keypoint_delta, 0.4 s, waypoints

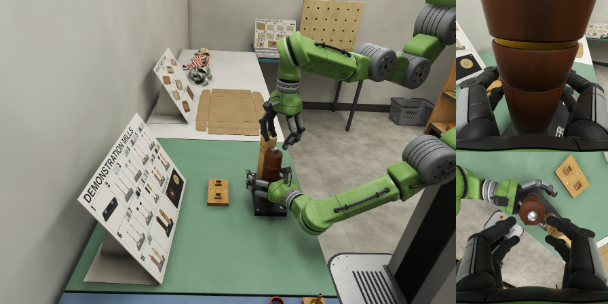R 171 432 785, 0 100 -1, -73 0 69, 48, tips 19 -33 147, 18 31 147, -18 31 147, -18 -31 147. L 136 581 811, -48 10 87, 88 0 48, 76, tips 18 46 147, 18 -46 146, -18 -46 146, -18 46 147. Base. Camera 1480, 2 52 85, 100 -5 0

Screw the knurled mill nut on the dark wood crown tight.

R505446542538500465464500534t500474500i500527500m500527500r500473501 L500500500504500502496500498t500500500i500500500m500500500r500500500
